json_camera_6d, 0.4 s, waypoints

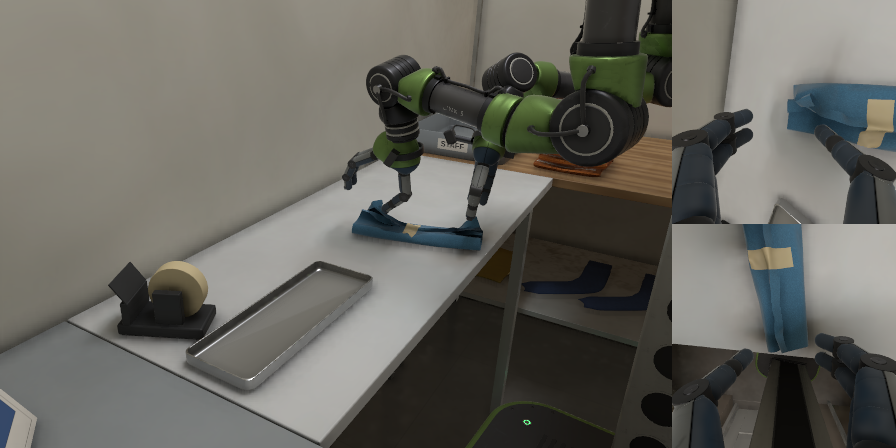R 261 -38 1065, -12 89 43, 36 -37 86, 68, tips 0 -43 145, 12 42 146, -12 42 147. L 66 -59 1110, -41 64 65, 81 59 -7, 68, tips 0 43 146, 12 -42 146, -12 -42 146. Base. Camera 470, 1 -92 -39
{"right": {"position": [0.261, -0.038, 1.065], "rotation": [-0.926, -0.260, 0.273, 0.356, -0.367, 0.860], "gripper": 0.068, "thumb": [0.000, -0.043, 0.145], "index": [0.012, 0.042, 0.146], "middle": [-0.012, 0.042, 0.147]}, "left": {"position": [0.066, -0.059, 1.110], "rotation": [0.428, -0.495, 0.756, 0.806, 0.587, -0.073], "gripper": 0.068, "thumb": [0.000, 0.043, 0.146], "index": [0.012, -0.042, 0.146], "middle": [-0.012, -0.042, 0.146]}, "base": [0.000, 0.000, 0.000]}

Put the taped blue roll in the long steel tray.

{"right": {"position": [0.261, -0.038, 1.065], "rotation": [-0.926, -0.259, 0.273, 0.356, -0.366, 0.860], "gripper": 0.068, "thumb": [0.000, -0.043, 0.145], "index": [0.012, 0.042, 0.146], "middle": [-0.012, 0.042, 0.147]}, "left": {"position": [0.066, -0.063, 1.120], "rotation": [-0.356, -0.655, 0.666, 0.876, 0.014, 0.482], "gripper": 0.068, "thumb": [0.000, 0.043, 0.146], "index": [0.012, -0.042, 0.146], "middle": [-0.012, -0.042, 0.146]}, "base": [0.000, 0.000, 0.000]}
